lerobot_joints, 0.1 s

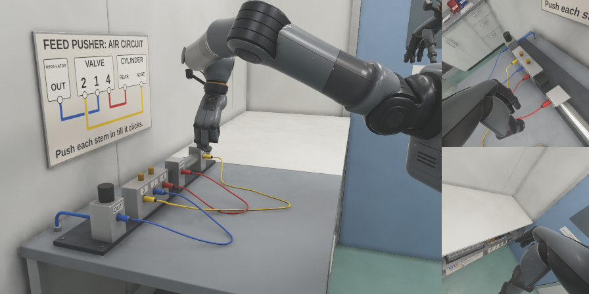R joints 81 67 -33 98 -105 102 -137, 536 -151 379, 0 0 -100, 100 0 0, 96, tips 17 -13 122, 29 106 124, 6 107 125, -18 107 121. L joints 27 119 -41 92 -72 88 -33, 412 540 162, 39 -13 -91, 82 -40 40, 21, tips 17 -28 124, 25 -65 124, 6 -66 124, -13 -40 67. Torso joints 621. Base. Camera -625 645 430, 96 -13 -26, -14 -99 0
{"right_j1.pos": 81.5, "right_j2.pos": 66.8, "right_j3.pos": -33.4, "right_j4.pos": 97.9, "right_j5.pos": -104.9, "right_j6.pos": 102.2, "right_j7.pos": -137.2, "right_grip.pos": 100, "right_thumb_x.pos": 16.8, "right_thumb_y.pos": -12.7, "right_thumb_z.pos": 121.9, "right_index_x.pos": 29.1, "right_index_y.pos": 105.9, "right_index_z.pos": 123.5, "right_middle_x.pos": 5.6, "right_middle_y.pos": 107.0, "right_middle_z.pos": 124.6, "right_ring_x.pos": -18.0, "right_ring_y.pos": 106.8, "right_ring_z.pos": 121.1, "left_j1.pos": 27.0, "left_j2.pos": 119.4, "left_j3.pos": -41.4, "left_j4.pos": 92.0, "left_j5.pos": -71.7, "left_j6.pos": 87.7, "left_j7.pos": -33.3, "left_grip.pos": 21, "left_thumb_x.pos": 16.8, "left_thumb_y.pos": -28.4, "left_thumb_z.pos": 123.7, "left_index_x.pos": 25.2, "left_index_y.pos": -65.4, "left_index_z.pos": 124.3, "left_middle_x.pos": 5.6, "left_middle_y.pos": -65.5, "left_middle_z.pos": 124.2, "left_ring_x.pos": -13.1, "left_ring_y.pos": -40.5, "left_ring_z.pos": 66.6, "t1.pos": 620.5, "forward.pos": 0.0, "left.pos": 0.0, "turn_left.pos": 0.0}

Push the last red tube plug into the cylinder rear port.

{"right_j1.pos": 81.5, "right_j2.pos": 66.8, "right_j3.pos": -33.4, "right_j4.pos": 97.9, "right_j5.pos": -104.9, "right_j6.pos": 102.2, "right_j7.pos": -137.2, "right_grip.pos": 100, "right_thumb_x.pos": 16.8, "right_thumb_y.pos": -12.7, "right_thumb_z.pos": 121.9, "right_index_x.pos": 29.1, "right_index_y.pos": 105.9, "right_index_z.pos": 123.5, "right_middle_x.pos": 5.6, "right_middle_y.pos": 107.0, "right_middle_z.pos": 124.6, "right_ring_x.pos": -18.0, "right_ring_y.pos": 106.8, "right_ring_z.pos": 121.1, "left_j1.pos": 28.9, "left_j2.pos": 123.9, "left_j3.pos": -39.8, "left_j4.pos": 96.6, "left_j5.pos": -68.1, "left_j6.pos": 90.5, "left_j7.pos": -31.2, "left_grip.pos": 22, "left_thumb_x.pos": 16.9, "left_thumb_y.pos": -28.2, "left_thumb_z.pos": 123.7, "left_index_x.pos": 25.3, "left_index_y.pos": -65.4, "left_index_z.pos": 124.3, "left_middle_x.pos": 5.6, "left_middle_y.pos": -65.6, "left_middle_z.pos": 124.2, "left_ring_x.pos": -13.3, "left_ring_y.pos": -40.6, "left_ring_z.pos": 66.1, "t1.pos": 620.5, "forward.pos": 0.0, "left.pos": 0.0, "turn_left.pos": 0.0}
